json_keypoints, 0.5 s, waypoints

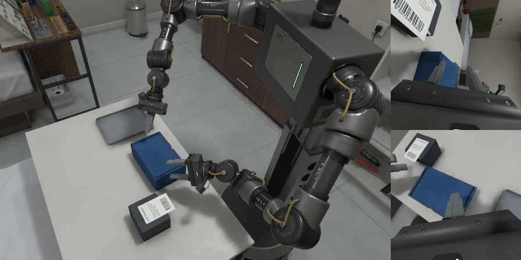R 585 -148 156, 37 53 -77, 82 -57 0, 0. L 538 67 146, 82 -48 -31, 10 -42 90, 50. Base. Camera 680 673 1014, -24 -65 -72, -95 30 5
{"right": {"points": [541.0, -211.2, 248.3, 576.9, -142.1, 156.4, 593.2, -153.6, 156.4]}, "left": {"points": [439.7, 124.9, 182.8, 541.5, 52.6, 177.4, 534.8, 81.7, 114.2]}, "base": [0.0, 0.0, 0.000]}

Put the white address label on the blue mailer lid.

{"right": {"points": [541.0, -211.1, 248.2, 576.9, -142.1, 156.3, 593.3, -153.6, 156.3]}, "left": {"points": [416.5, 178.9, 154.8, 537.6, 151.0, 142.1, 510.4, 149.5, 77.8]}}
